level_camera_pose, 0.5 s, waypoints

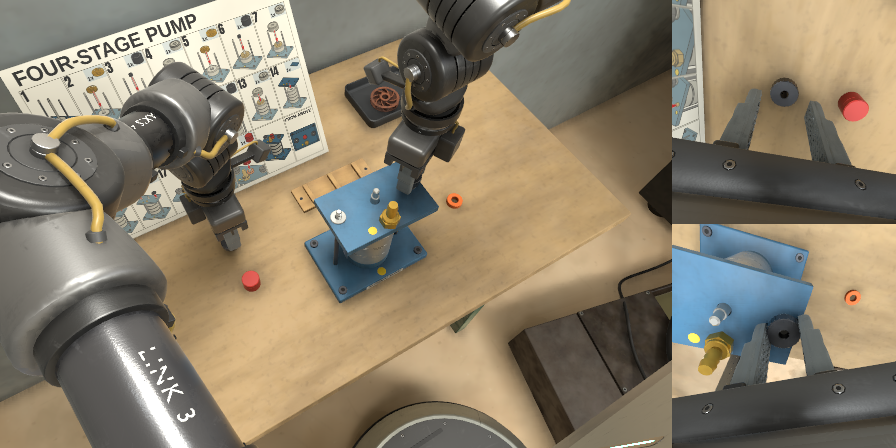R 121 556 393, 0 100 0, 54 0 84, 28. L -155 688 374, 0 100 0, 50 0 -87, 44. Camera 739, 2 87 49, 100 -3 0
R530639348500600500554500584028 L461672343500600500550500413044

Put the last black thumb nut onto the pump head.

R530639348500600500553500584043
